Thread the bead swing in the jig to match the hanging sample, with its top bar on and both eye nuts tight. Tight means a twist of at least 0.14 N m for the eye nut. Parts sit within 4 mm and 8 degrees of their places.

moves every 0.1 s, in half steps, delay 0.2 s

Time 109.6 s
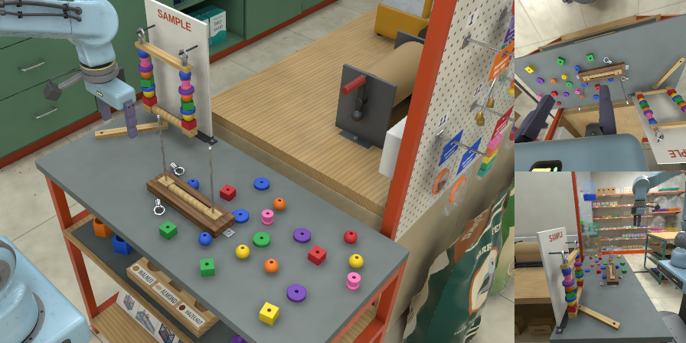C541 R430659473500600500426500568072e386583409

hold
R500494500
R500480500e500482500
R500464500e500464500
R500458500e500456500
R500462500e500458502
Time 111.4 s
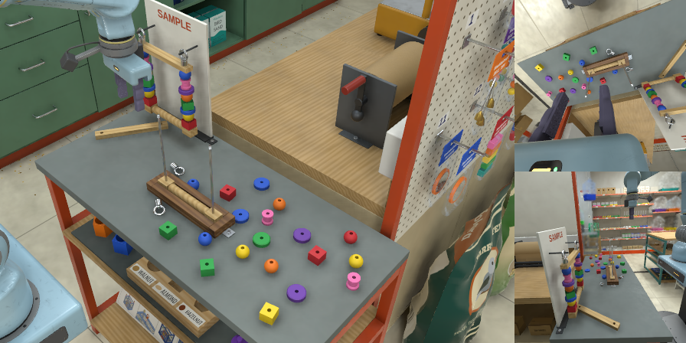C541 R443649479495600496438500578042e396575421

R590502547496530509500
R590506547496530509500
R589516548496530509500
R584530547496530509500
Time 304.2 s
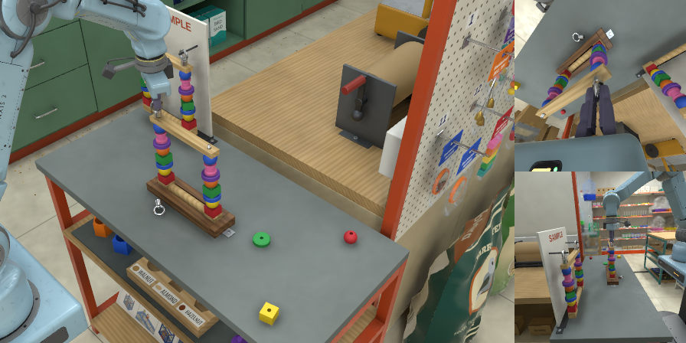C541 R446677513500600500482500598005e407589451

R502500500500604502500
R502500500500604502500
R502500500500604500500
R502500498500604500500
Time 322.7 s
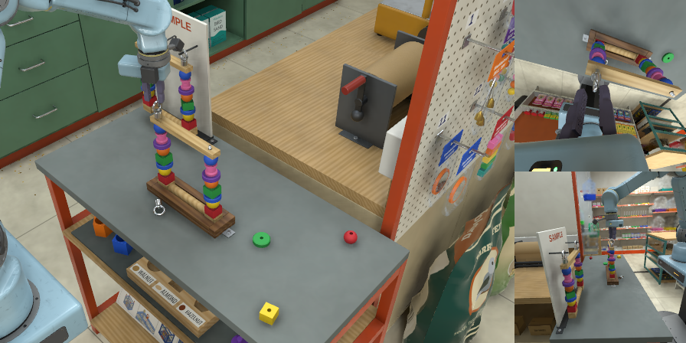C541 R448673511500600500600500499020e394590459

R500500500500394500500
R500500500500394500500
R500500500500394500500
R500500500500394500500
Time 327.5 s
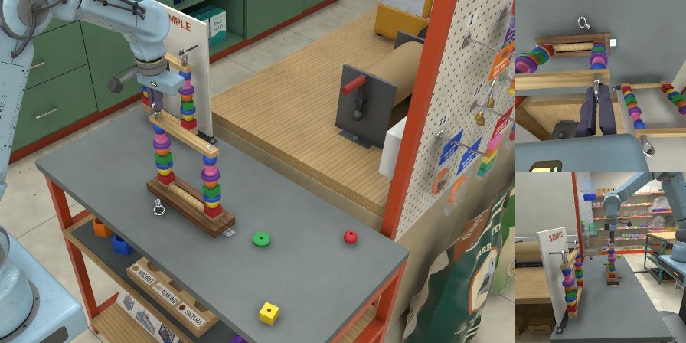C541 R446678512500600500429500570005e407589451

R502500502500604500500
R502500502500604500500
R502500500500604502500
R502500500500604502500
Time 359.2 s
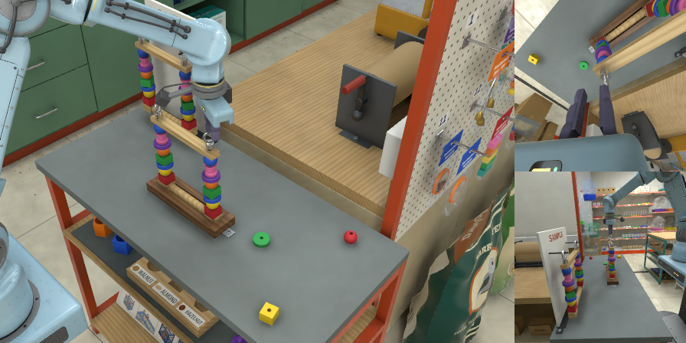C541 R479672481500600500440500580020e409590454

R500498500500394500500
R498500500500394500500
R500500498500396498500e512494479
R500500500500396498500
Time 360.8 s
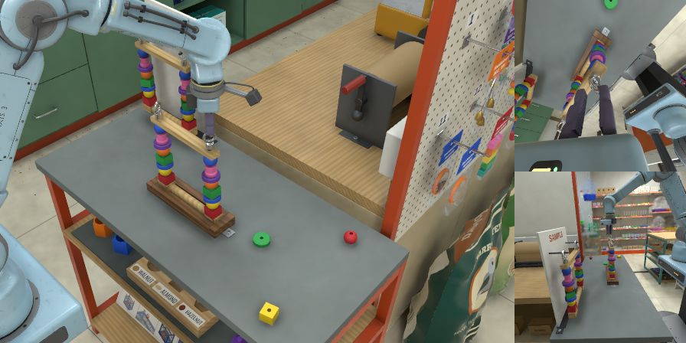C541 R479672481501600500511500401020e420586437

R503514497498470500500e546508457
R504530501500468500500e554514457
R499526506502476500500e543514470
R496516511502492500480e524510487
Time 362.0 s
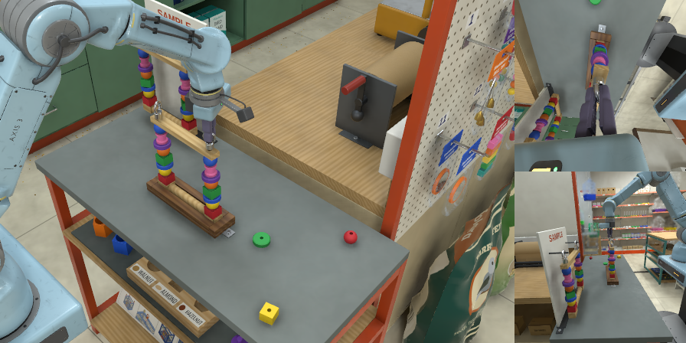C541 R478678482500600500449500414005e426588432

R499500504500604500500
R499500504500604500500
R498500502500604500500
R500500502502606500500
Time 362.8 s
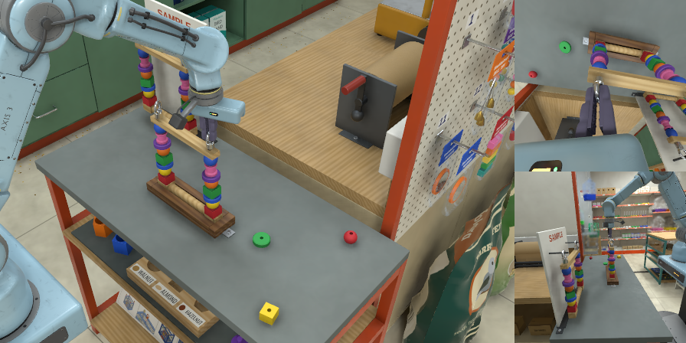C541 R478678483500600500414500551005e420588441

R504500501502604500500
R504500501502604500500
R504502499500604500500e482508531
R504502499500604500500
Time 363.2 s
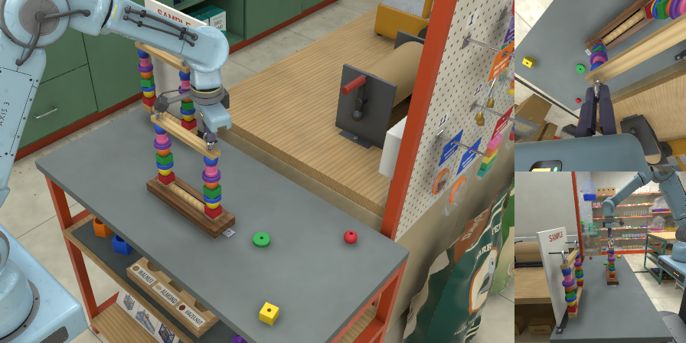C541 R478678484500600500475500597005e417589446

R504502499500604500500
R503502497500604500500
R503502497500604500500
R503502497500604500500
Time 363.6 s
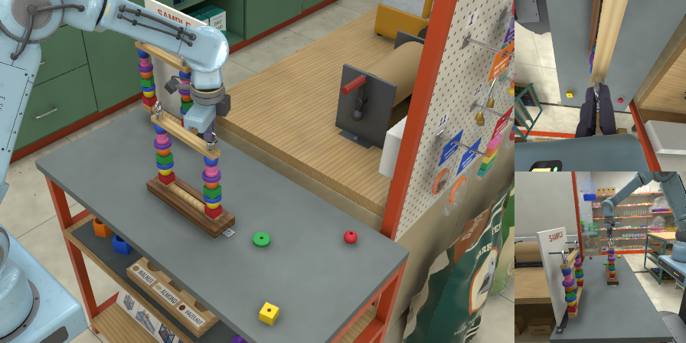C541 R479678484500600500551500586005e413591452

R502502498500604500500
R501502496500606500500
R501502496500606500500
R501502496500604500500
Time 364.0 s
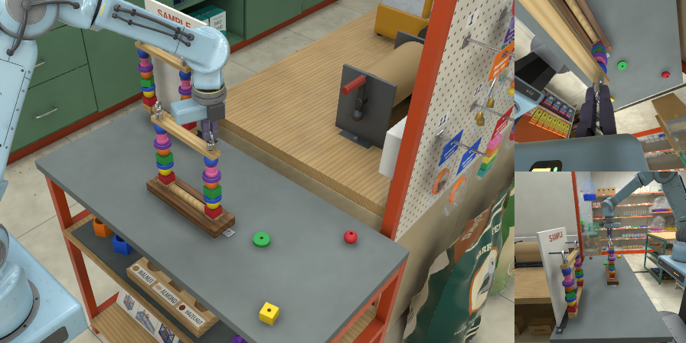C541 R479678483500600500597500525005e409594459

R499502496500604500500e477526542
R497502497502602500500
R497502497500604500500
R499502496500604500500
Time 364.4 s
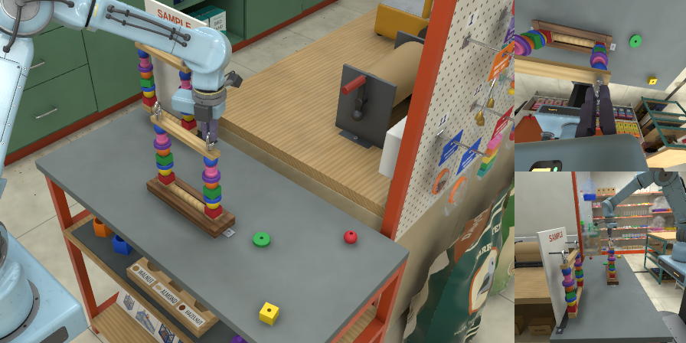C541 R479678483500600500586500450005e404599467

R500502498500574500500
hold
R500502500500506500500
hold
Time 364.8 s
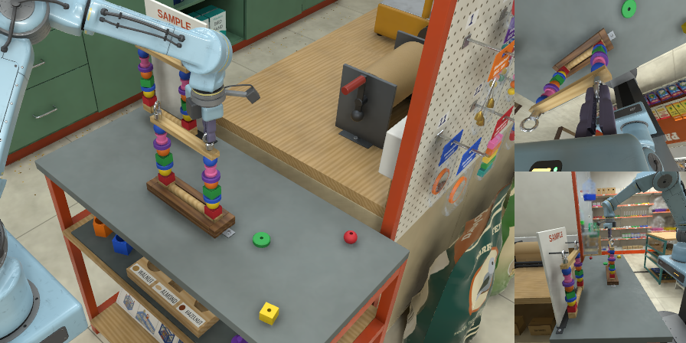C541 R479678482500600500541500409005e401604473

R500502500500500500514
hold
hold
hold
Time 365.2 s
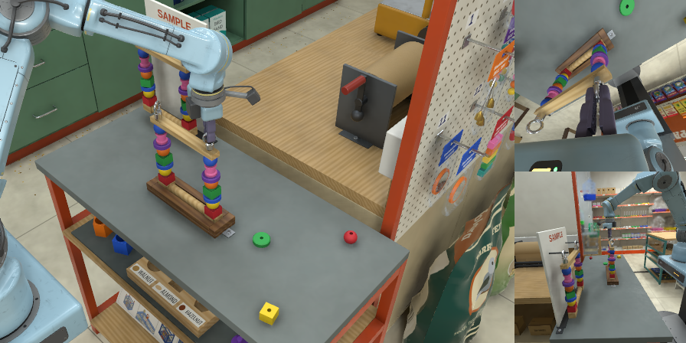C541 R479678482500600500540500408010e401604473

hold
R503486497500488500500
R507466492500472500500
R504468491500444500500
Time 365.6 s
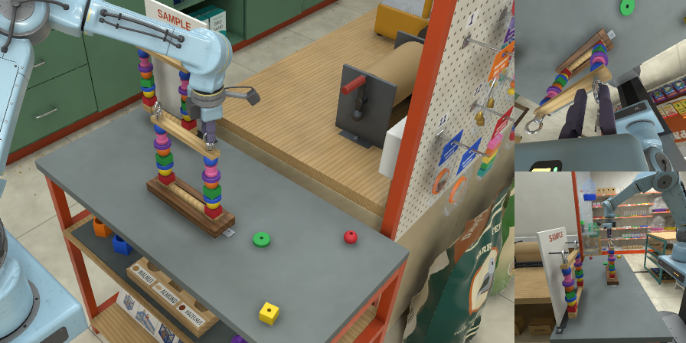C541 R479678482500600500541500409020e401603472

R501484496500414500500
R502496500500398500500
R500500500500394500500
R500500500500396500500
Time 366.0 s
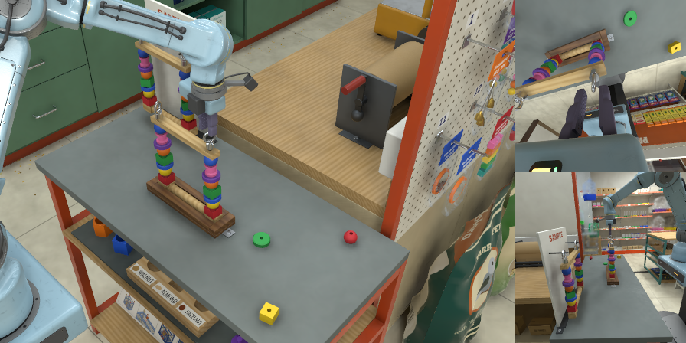C541 R480673481500600500580500440020e404596463

R500500500500394500500
R500498500500394500500
R500500500500394500500
R500500500500394500500
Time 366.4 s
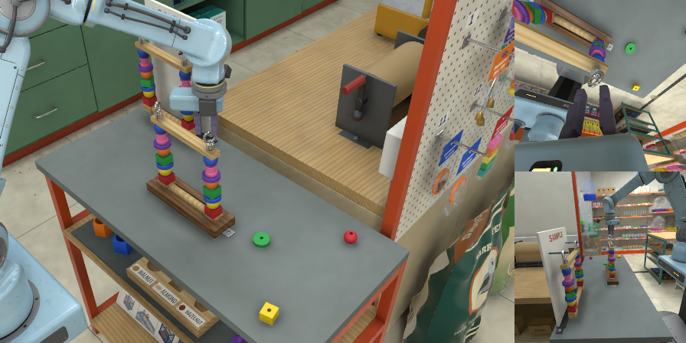C541 R480673481500600500599500515020e409591455

R500500500500394500500
R498500500500394500500
R500500500500394498500
R500500500500394498500
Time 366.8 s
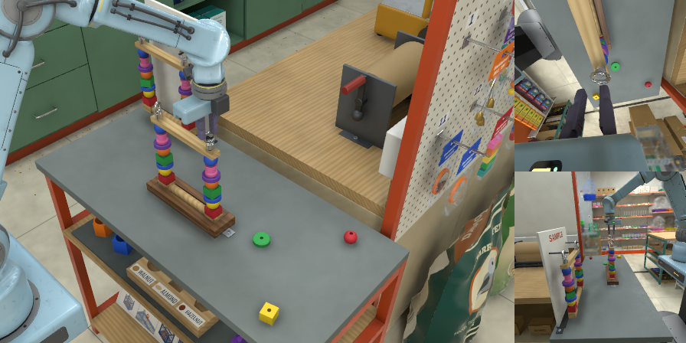C541 R480673481500600500558500582020e413589448

R500500500498394500500
R500500500498394500500
R500500500500394500500
R500498498500394500500
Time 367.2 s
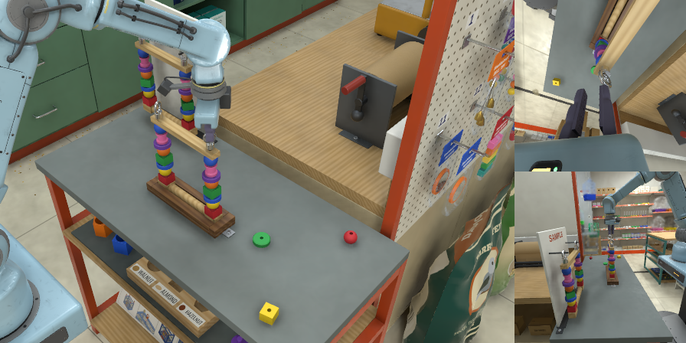C541 R480673481500600500482500598020e416587442

R500500498500394500500
R500500500500394500500
R498500500500394500500
R498500500500394500500
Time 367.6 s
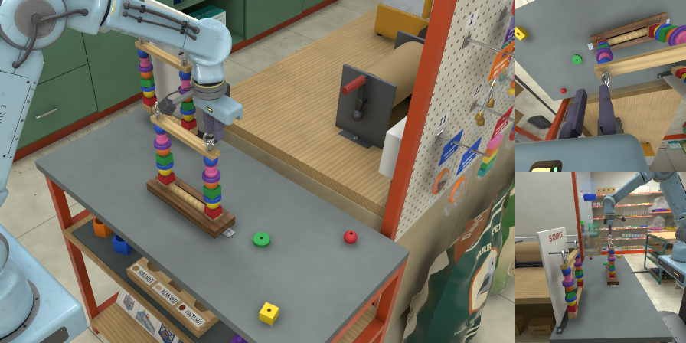C541 R480673481500600500412500547020e420587438

R500500500500394500500
R500500500500394500500
R500500500500394500500
R500500498500394500500e508498488
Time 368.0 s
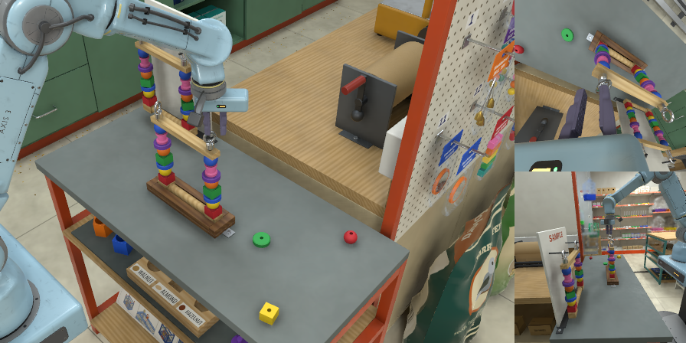C541 R479673481500600500402500479020e423587434

R500500498500394500500
R498500500500394500500
R500500500500394500500
R500500500500394500500
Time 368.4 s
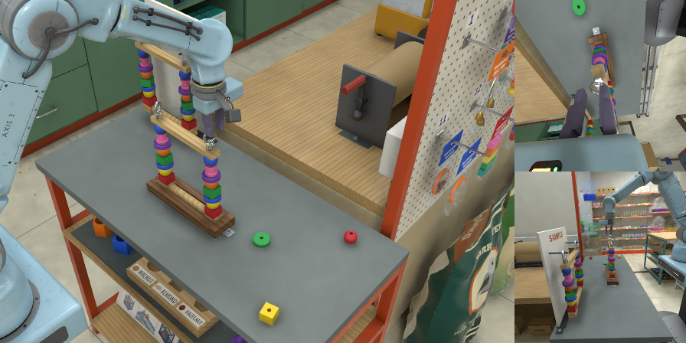C541 R479673481500600500447500415020e425586431

R500500500500394500500
R502512500500414500500
R502530500500442500500
R501530504500470500500e525512494
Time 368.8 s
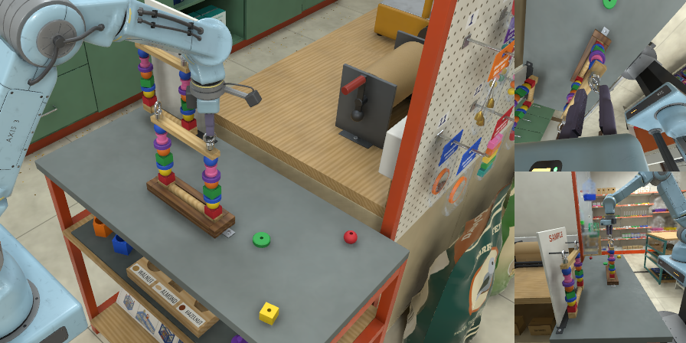C541 R479673481500600500522500402020e429587427

R498518511500490500480e520510496
R496506509500530500500
R495502505500574500500
R496500501502598500500
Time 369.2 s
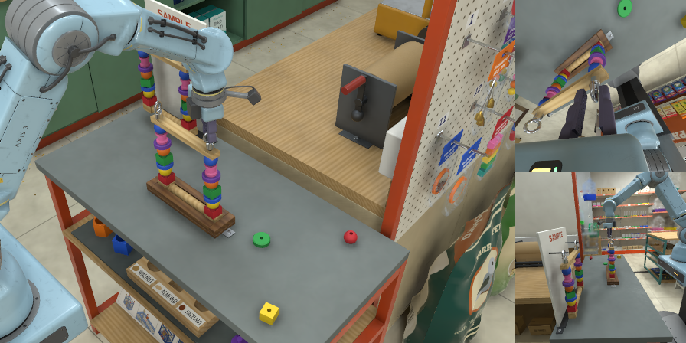C541 R479678482500600500538500408015e432589427

R498500498502604500500
R498500500500604500500
R496500501500604500500
R496500501500606500500
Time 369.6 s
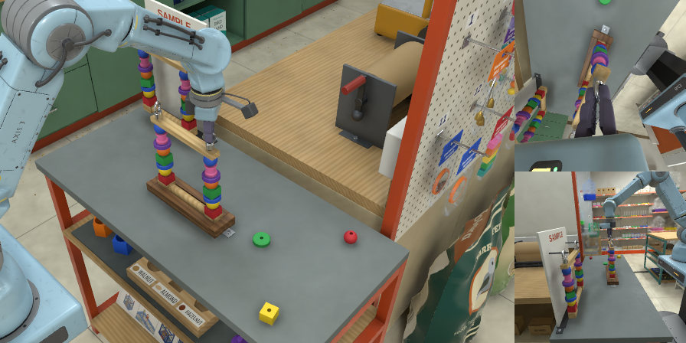C541 R478678482500600500468500405005e428588431

R498500502500604500500
R499500504500604500500
R499500504500604500500
R499500504502604500500
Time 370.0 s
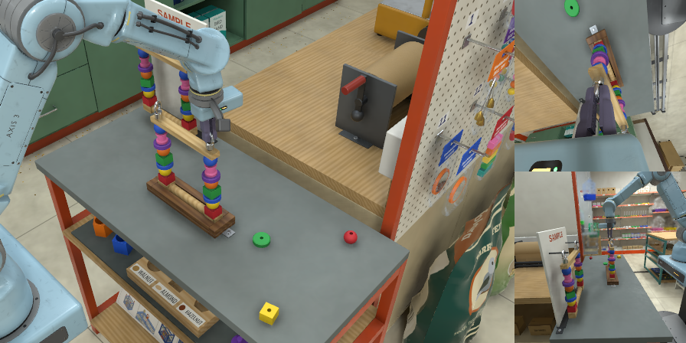C541 R478678483500600500410500456005e424588435

R499500504502604500500
R501500504500604500500
R501500504500604500500
R503500503500604500500
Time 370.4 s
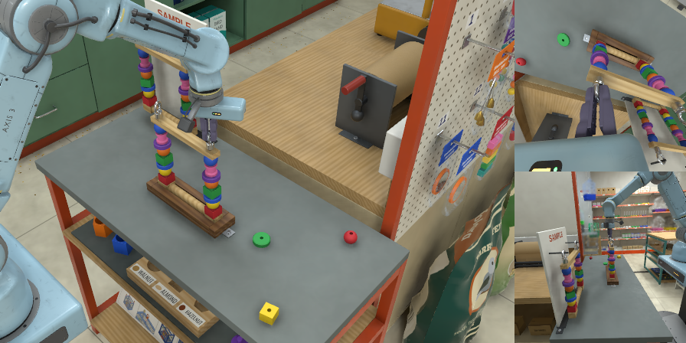C541 R478678483500600500406500533005e421588439

R502500502502604500500
R502500502502604500500
R502500502500604500500
R504500501500604500500
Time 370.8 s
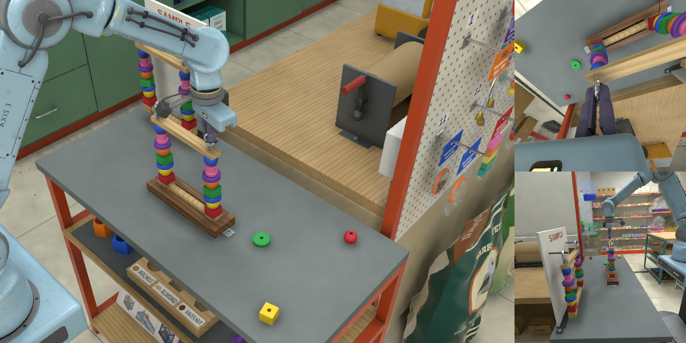C541 R478678484500600500456500590005e418589444

R504500499500604500500
R503500497500604500500e480510531
R503500497500604500500
R502502498500604500500
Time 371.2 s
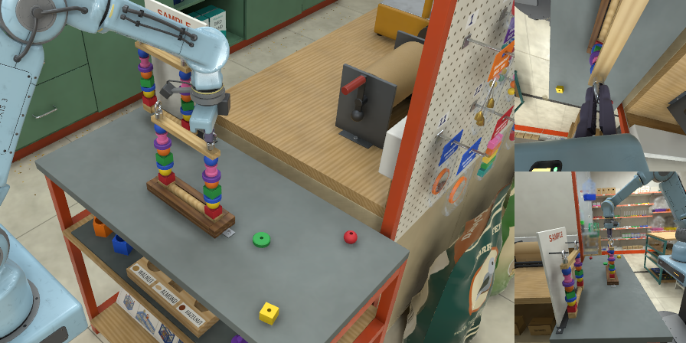C541 R479678484500600500533500594005e414590450

R503502497502604500500
R503502497502604500500
R501502496500604500500
R501502496500604500500
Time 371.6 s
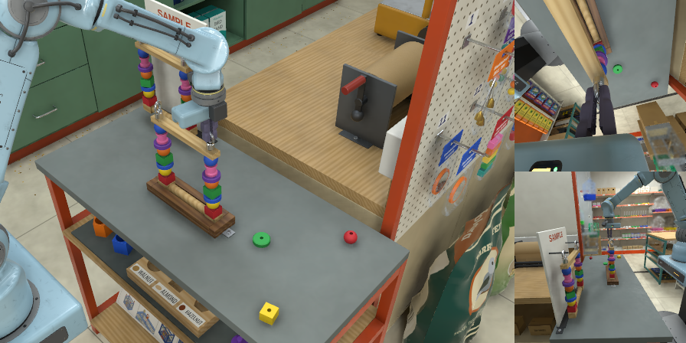C541 R479678483500600500590500544005e410593456

R499502496500604500500
R499502496500606500500
R499502496500604500500
R499502496500604500500
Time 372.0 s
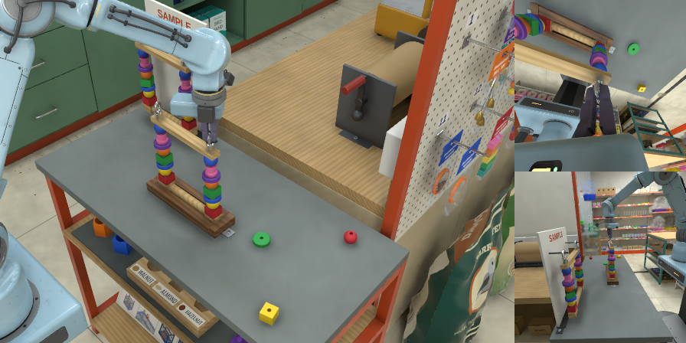C541 R479678483500600500595500467005e406597464

R498502498500602500500
R498502498500572500500
R500502498500532500500
hold
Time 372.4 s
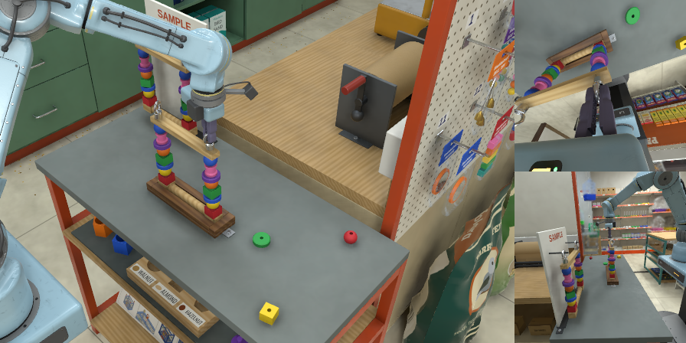C541 R479678482500600500546500411005e402603472

R500502500
R500502500500498500514
hold
hold
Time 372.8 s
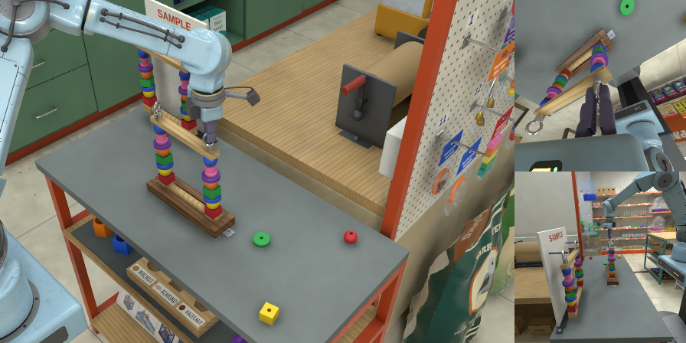C541 R479678482500600500540500408005e402603472

R500500502500500500500
hold
R503486495500488500500
R506466490500472500500
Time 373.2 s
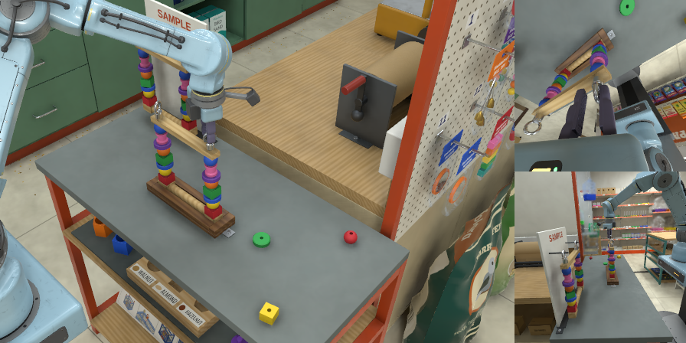C541 R479678482500600500540500409020e402603472

R506466490500444500500
R501484496500416500500
R500498500500398500500
R500500500500394500500
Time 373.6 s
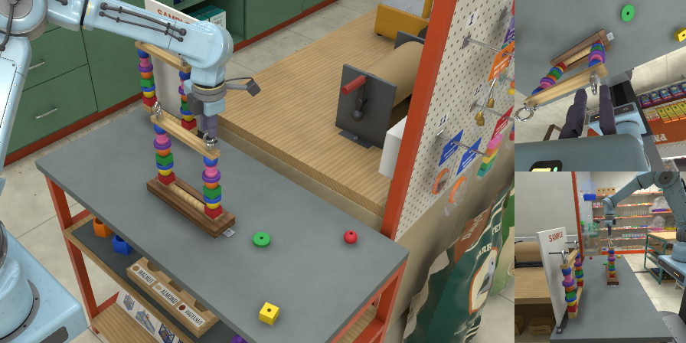C541 R480673481500600500567500425020e404597465

R500500500500394500500
R500500500500394500500
R500500500500396500500
R500498500500394500500
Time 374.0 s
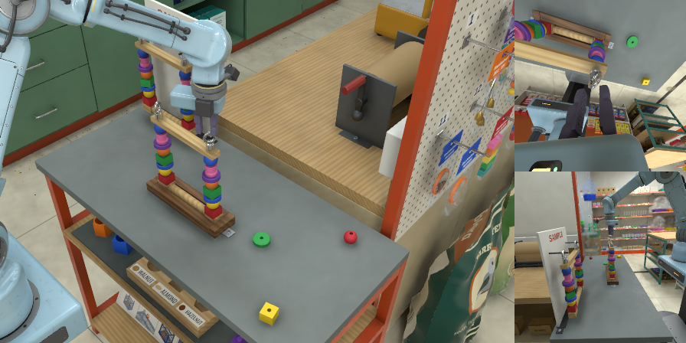C541 R480673481500600500600500495020e408592456

R500500500500394500500
R500500500500394500500
R500500500500394500500
R500498500500394498500
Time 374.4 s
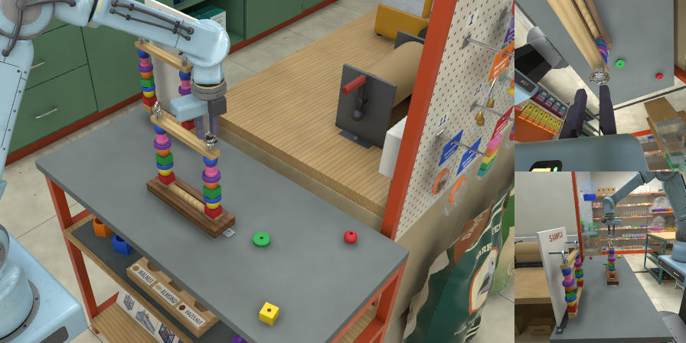C541 R480673481500600500573500568020e412589449

R500500500500396498500
R500500500498394500500
R500500498498394500500
R500500500500394500500
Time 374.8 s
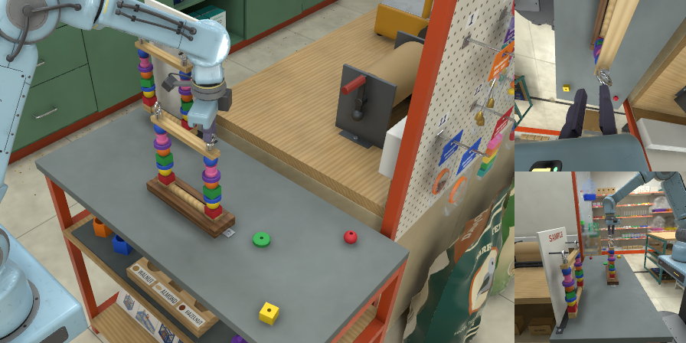C541 R480673481500600500492500600020e416587443

R498500500500392500500
R500500500500394500500
R500500500500396500500
R500500498500396500500
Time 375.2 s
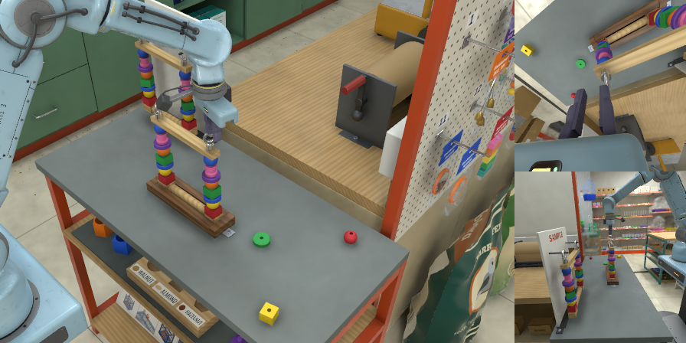C541 R479673481500600500429500571020e419587438

R500500498500394500500
R500500500500392500500
R500500500500394500500
R500500500500394500500
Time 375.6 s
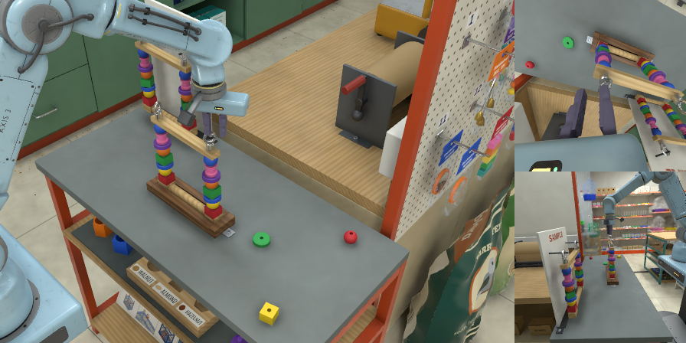C541 R479673481500600500400500499020e423587434

R500500498500394500500e508500488
R500500500500394500500
R498500500500392500500
R500500500500394500500
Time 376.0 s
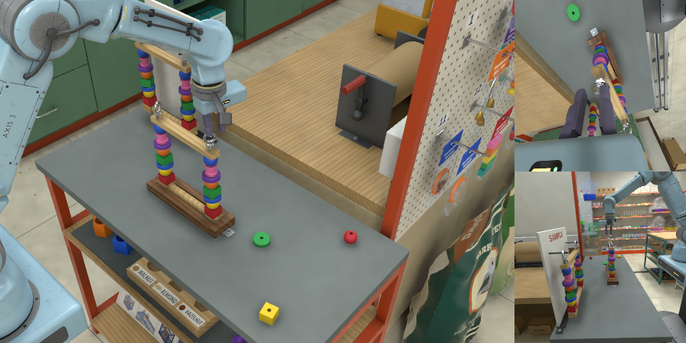C541 R479673481500600500431500428020e425587431

R500500500500394500500
R500500500500394500500
R500512500500416500500
R502530500500442500500
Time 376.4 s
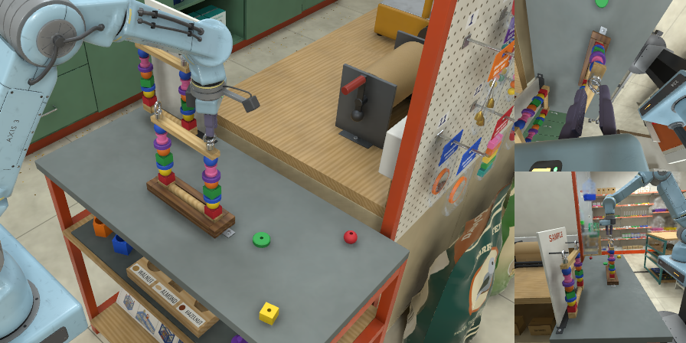C541 R479673481500600500514500401020e428587427

R501532504500470500500e525512494
R498518511500492500480e520510496
R496506509500530500500
R495502505500572500500
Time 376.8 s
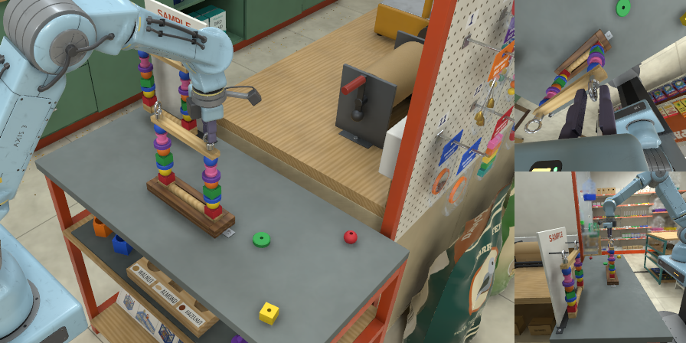C541 R479678481500600500540500409020e433589426

R496498501502598500500
R496498499502604500500
R496500501500606500500
R496500501500604500500
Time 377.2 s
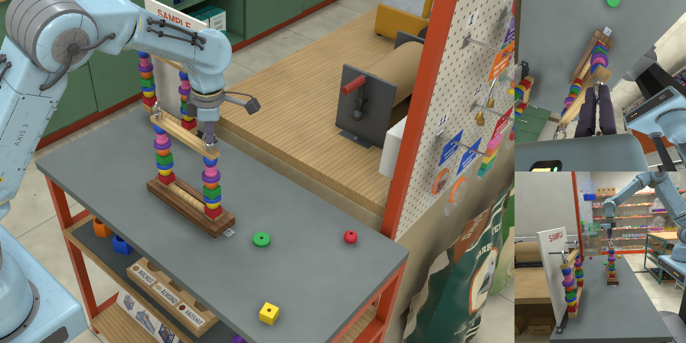C541 R478678482500600500486500401006e429588429

R497500503500604500500
R498500502500604500500
R499500504502604500500
R499500504502602500500
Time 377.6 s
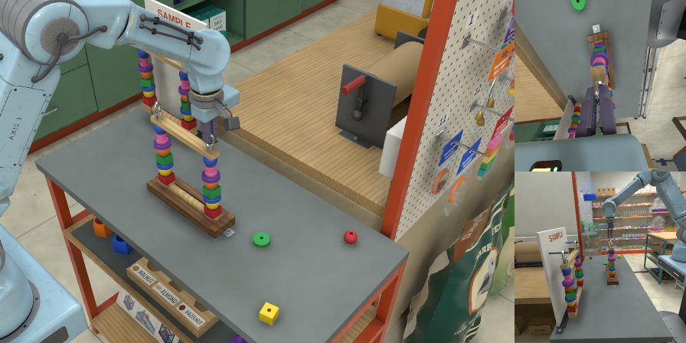C541 R478679482500600500420500440005e426588434

R499500504500604500500
R499500504500604500500
R501500504500606500500
R501500504502604500500
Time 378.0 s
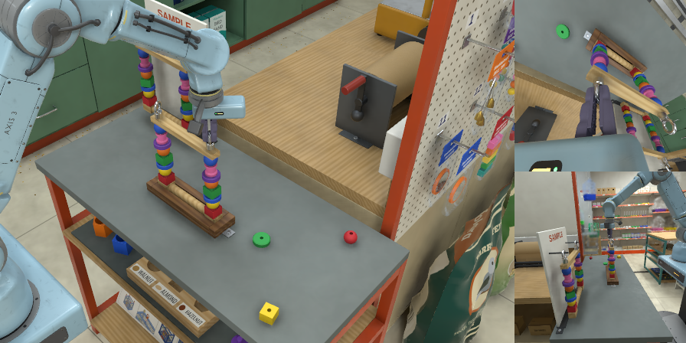C541 R478679483500600500401500514005e422588438

R503500503502604500500
R502500502500604500500
R504500501500604500500
R504500501500604500500
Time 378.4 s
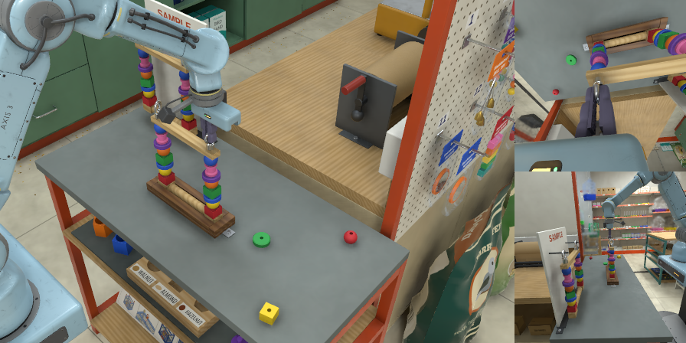C541 R478679484500600500440500580005e419589443

R504500501500604500500
R504500499502604500500
R503500497502604500500
R503500497500604500500e480510531
